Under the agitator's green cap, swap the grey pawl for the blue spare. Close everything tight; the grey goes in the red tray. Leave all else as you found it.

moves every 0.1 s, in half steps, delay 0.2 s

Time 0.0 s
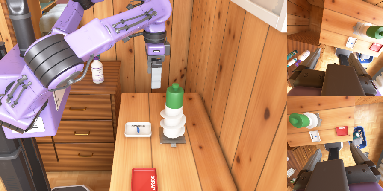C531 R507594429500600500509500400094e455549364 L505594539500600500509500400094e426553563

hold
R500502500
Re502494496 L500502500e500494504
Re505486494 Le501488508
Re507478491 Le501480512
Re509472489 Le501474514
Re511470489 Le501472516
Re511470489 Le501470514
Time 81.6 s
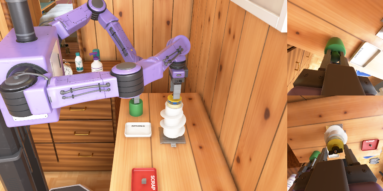C531 R533638479500600500507500400055e488583409 L489678527500600500527499404029e440566566

R500500500500500500460
R500500500500500500460
R500500500500500500490
R500500500500504500490
R500500500500528500490
R500500500500560500500
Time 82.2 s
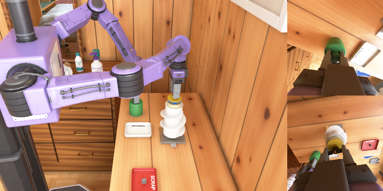C531 R533638479500600500507500400043e488583409 L489678527500600500527500404029e440566566

R500500500500600500500
R500500500500630500500e500518500
R500500500500648500500
R500500500500658500500
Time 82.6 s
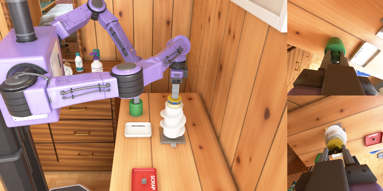C531 R533638479500600500474500403043e488584409 L489678527500600499527499404029e440566566

R500500500500660500500
R500500500500662500500
R500500500500662500500e500524500 Le500498500
R500500500500662500500
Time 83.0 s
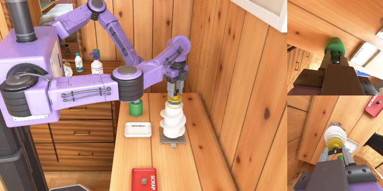C531 R533638479500600500411500454043e488587409 L489678527500600499527499404029e440566566

R500500500500662498500
R500498500500662498500
R500498500500664498500
R500498500500664498500
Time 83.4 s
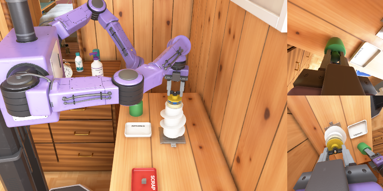C531 R533638479500600500407500538043e487590409 L489678527500600500527500404029e440566566

R500498500500662498500e496526502
R500498500500662498500
R500498500500662498500
R500498500498662498500
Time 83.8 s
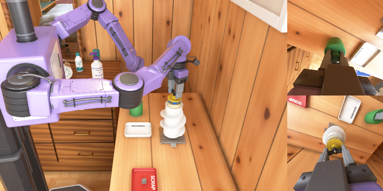C531 R533638479500600500469500595043e487594410 L489678527500600500527500404029e440566566

R500498500498662500500
R500498500498662500500
R500498500498662500500e491526513
R500498500498664500500
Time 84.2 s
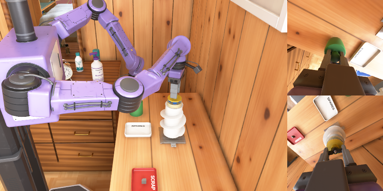C531 R533639479500600500553500585043e486598411 L489678527500600500527500404029e441566566

R500498500500664500500
R498498500500664500500
R498498500500662500500
R500498500500662500500
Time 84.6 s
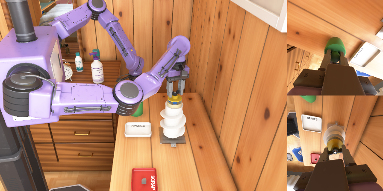C531 R533639479500600500599500514043e485602412 L489678527500600499527499404029e440566566

R500498500500662500500
R500498500500660500500
R500498500500644500500
R500498500500622500500
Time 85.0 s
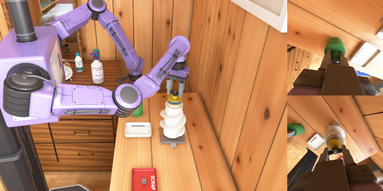C531 R533639479500600500575500434043e484605415 L489678527500600499527499404029e440566566

R500498500500592500500
R500498500500566500500e491514515
R500498500500546500500
R500498500500534500500
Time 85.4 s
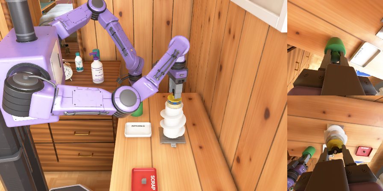C531 R533639479500600500521500402043e483607416 L489678527500600499527499404029e440566566

hold
hold
hold
R500498500500506500500
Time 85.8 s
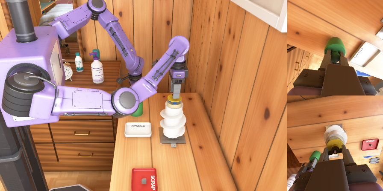C531 R533639479500600500505500400043e482609418 L489678527500600499527499404029e440566566

hold
hold
hold
R500498500500504500515 L500472500
